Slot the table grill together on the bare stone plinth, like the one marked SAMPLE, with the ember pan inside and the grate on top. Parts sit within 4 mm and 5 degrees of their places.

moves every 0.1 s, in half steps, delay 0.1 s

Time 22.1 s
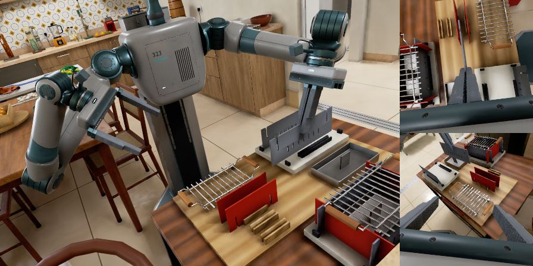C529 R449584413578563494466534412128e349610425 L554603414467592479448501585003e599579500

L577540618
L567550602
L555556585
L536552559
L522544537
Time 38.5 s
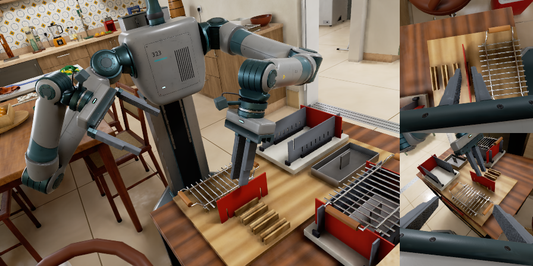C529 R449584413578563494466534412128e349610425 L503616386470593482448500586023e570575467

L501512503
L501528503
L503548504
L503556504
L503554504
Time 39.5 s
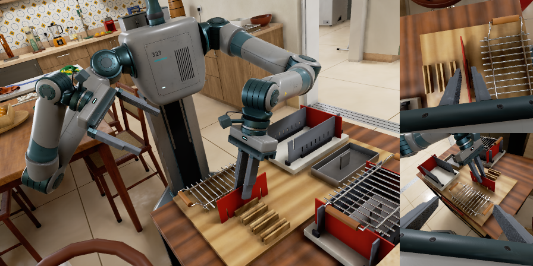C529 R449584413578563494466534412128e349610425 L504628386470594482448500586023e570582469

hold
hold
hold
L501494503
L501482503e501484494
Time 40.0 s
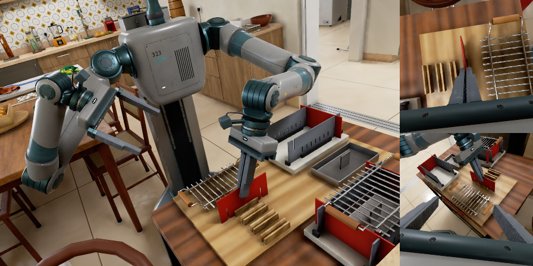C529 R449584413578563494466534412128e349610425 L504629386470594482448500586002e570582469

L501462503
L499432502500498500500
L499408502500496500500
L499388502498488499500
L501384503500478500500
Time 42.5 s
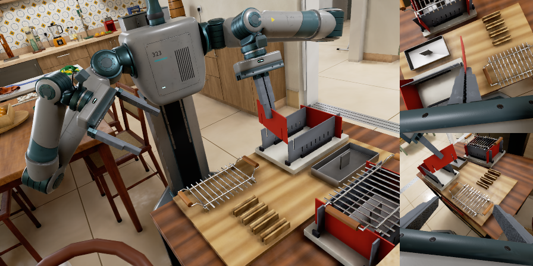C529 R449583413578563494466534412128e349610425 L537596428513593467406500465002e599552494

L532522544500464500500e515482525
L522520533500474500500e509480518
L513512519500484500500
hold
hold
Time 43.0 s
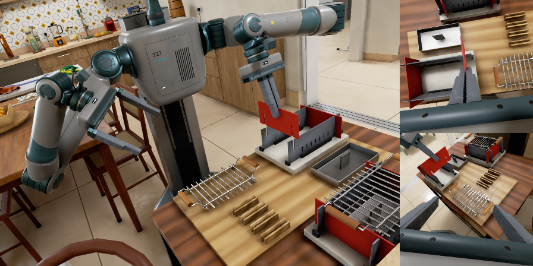C529 R449584413578563494466534412128e349610425 L542600434519593469414500448002e601549498

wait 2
L501502503
L502508501
L501518503
L501526503
L501534503
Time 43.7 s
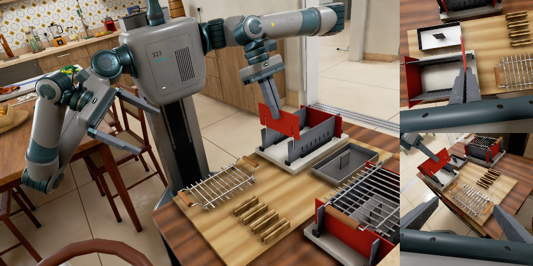C529 R449584413578563494466534412128e349610425 L542602434519593470415500448002e602551498

L501542503
L501548503
L501554503
L501556503
L500556504
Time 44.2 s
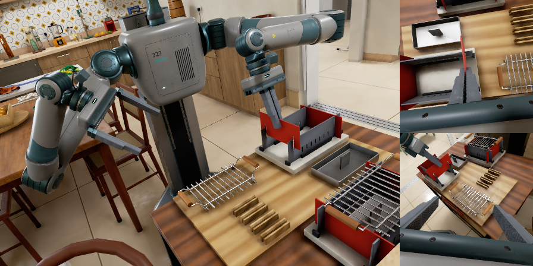C529 R449584413578563494466534412128e349610425 L542612434519593469415500448002e602558499

L499550502
L499542502
L501532503
L500522504
hold
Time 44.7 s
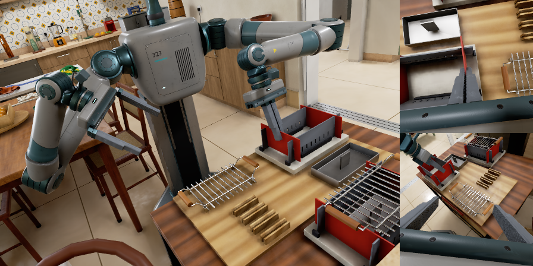C529 R449584413578563494466534412128e349610425 L542622434519593470415500448002e602564499

L499502502
L499500502500500500500
hold
hold
hold
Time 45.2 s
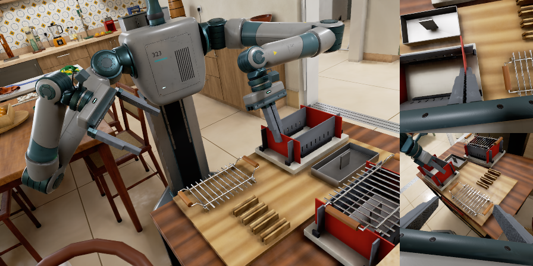C529 R449584413578563494466534412128e349610425 L542623434519593470415500448002e602564499

L499500502499500502521
hold
L501498503
L501492503500500500500
L501474503e503478499
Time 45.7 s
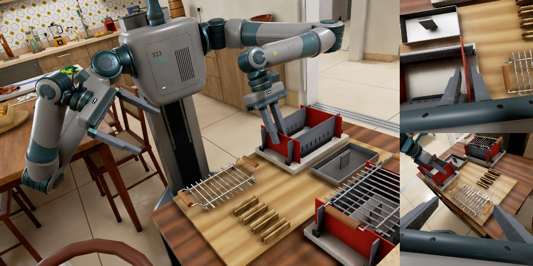C529 R449584413578563494466534412128e349610425 L542623434518594470415500448023e602564500

L502452501
L503428499500504500500
L508416497500508500504
L518420491500516500500
L529436485500524500500
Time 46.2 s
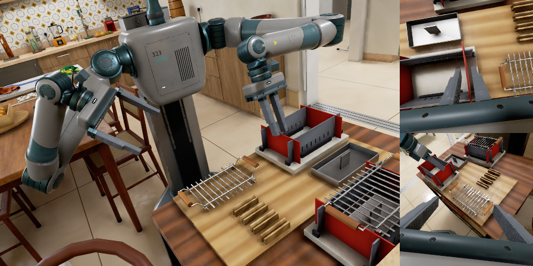C529 R449584413578563494466534412128e349610425 L542613434518594469414500450028e602557499

L541462479500536500500
L548482474500544500500
L556494471500548500500
L556500469500550500500
L556502469498550499500
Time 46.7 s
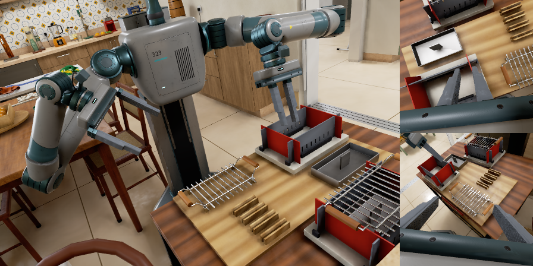C529 R449584413578563494466534412128e349610425 L550606429510594467404500472027e607553508

L556502469498550499500
L556504471498550499500
L556504471500552500500
L557504472500552500500e508502521
L558502470498552499500
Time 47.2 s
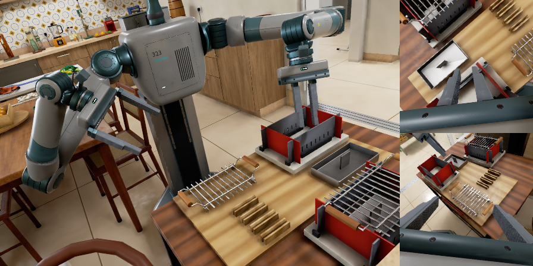C529 R449584413578563494466534412128e349610425 L563607422496594466401500510027e610555517

L556502469498550499500
L556504471498550499500
L555506473498550499500
L552508474498550499500
L545516479498550499500
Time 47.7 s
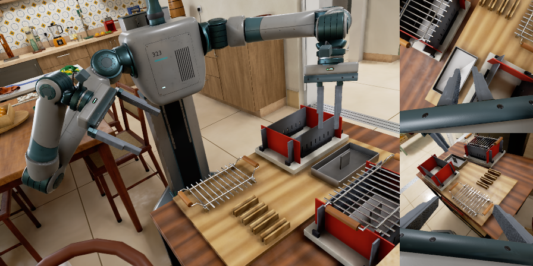C529 R449584413578563494466534412128e349610425 L574608416484594469410500544027e610556517

L536528484499550497500
L527542490499552497500
L519552493499550497500
L512556497500548500500
L509556500500544500500
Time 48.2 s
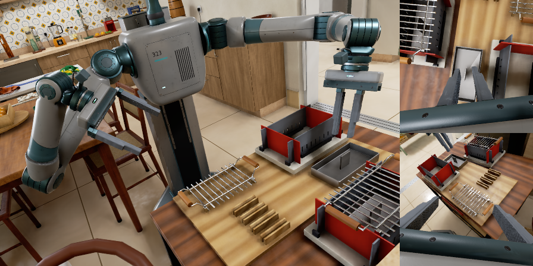C529 R449584413578563494466534412128e349610425 L580615413475594476431500573027e608561513

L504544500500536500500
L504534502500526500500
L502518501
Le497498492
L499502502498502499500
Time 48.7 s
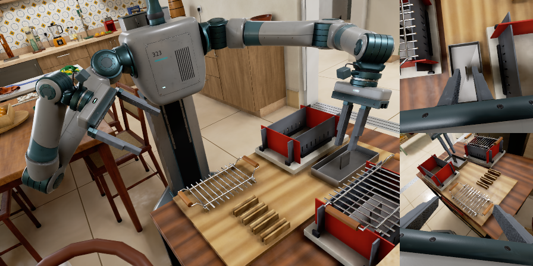C529 R449584413578563494466534412128e349610425 L581623413470594482448499585027e607565510

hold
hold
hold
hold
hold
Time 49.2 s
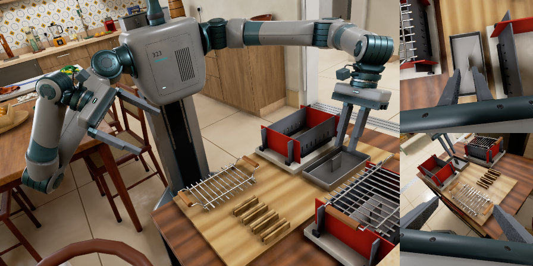C529 R449584413577563494466534412128e349610425 L581624413470594482448500586027e607564510

hold
L484496497
L467498491501502498500
L443498485
L430502480501504498500
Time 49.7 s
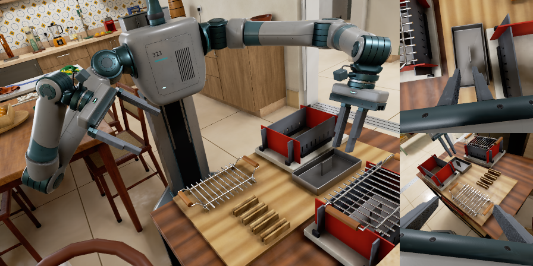C529 R450583413577563494466534412128e349610425 L579623412471594482449500586027e607564509

L431512481500504500500
L442526486
L464544492
L479556497
L493556501
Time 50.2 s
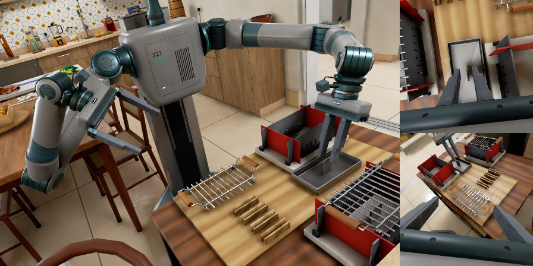C529 R449584413578563494466534412128e349610425 L567629408471594483450500587027e603568503

L499544502
L499526502
L499512502
hold
L501500503500500500472
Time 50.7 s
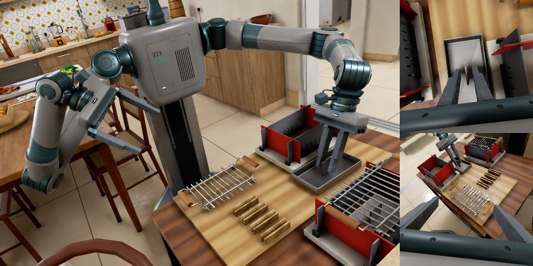C529 R449584413578563494466534412128e349610425 L567635408470594483450500587027e603571504

hold
hold
hold
L499496502
L499482502e500486496
L499464502
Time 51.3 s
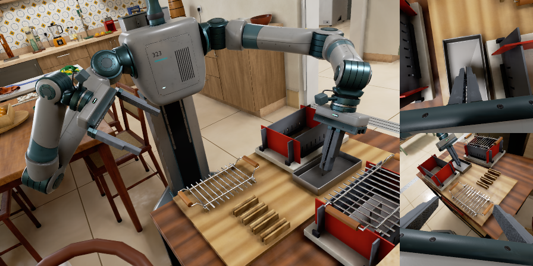C529 R449584413578563494466534412128e349610425 L567635408470594483450500587003e603571503

L499430502
R498498504 L499402502
L500378504
L498368508
L495376524e511436510
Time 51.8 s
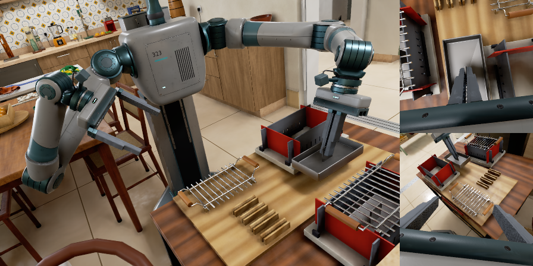C529 R449584413578563494466534412128e349610425 L567617408470594483450500587003e604562503

L491394547500498500500e518446528
L487426580
L483452607
L479476629
L478492637
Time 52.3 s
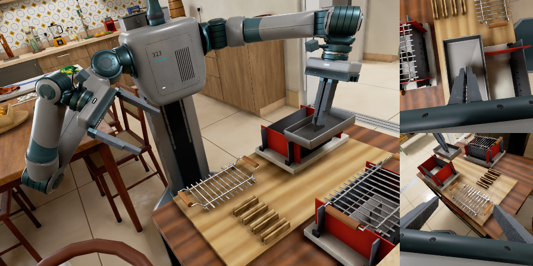C529 R449583413578563494466534412128e349610425 L564603424471594482449501586003e610555515

L478506631502498501500
L481518617e526504596
Re503502499 L484524590
L488526563
L492516536
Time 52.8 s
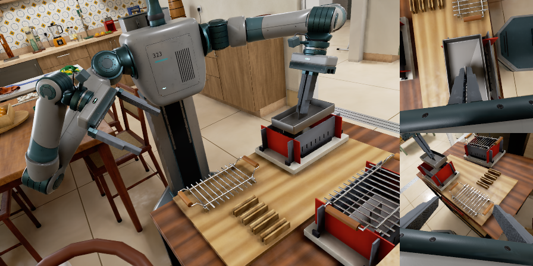C529 R449583413578563494466534412128e349610425 L561606445471594482448500585003e615555533

hold
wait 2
L499498502
hold
L499500502
L499506502
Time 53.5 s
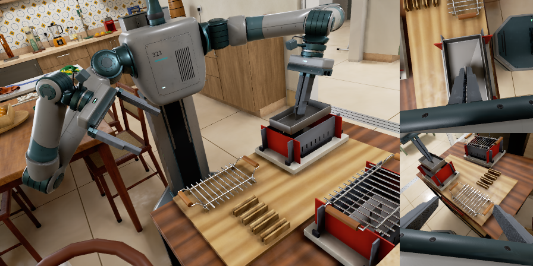C529 R449584413578563494466534412128e349610425 L561608447471594483448500586003e615556535

L499514502
L499520502
L499528502
L499538502
L498546504
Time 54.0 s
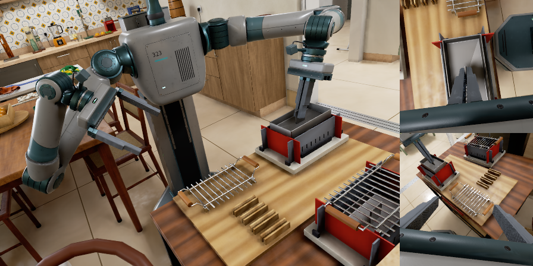C529 R449584413577563494466534412128e349610425 L561613447471594483448500586003e615558535

L498552504498498499500
L498554504
L499556502
L499554502
L500548500
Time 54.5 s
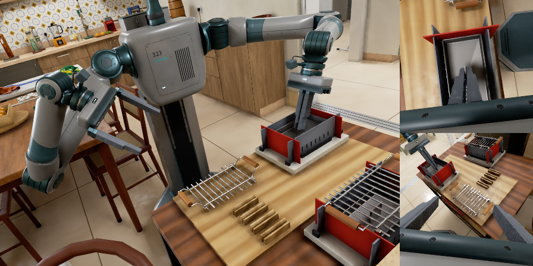C529 R449583413577563494466534412128e349610425 L560624447471594482448500585003e615563536

L499538502
L499526502
L499514502
L499506502
hold
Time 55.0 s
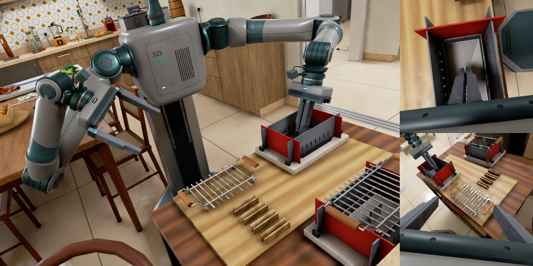C529 R449583413578563494466534412128e349610425 L560630447471594482448500585003e614566537

hold
R504508491502504505460 L499504502500500500524
R511520481503510512460 L499502502
R521536470505516522460 L499500502
R527546466505522531460e524452449 L499492502
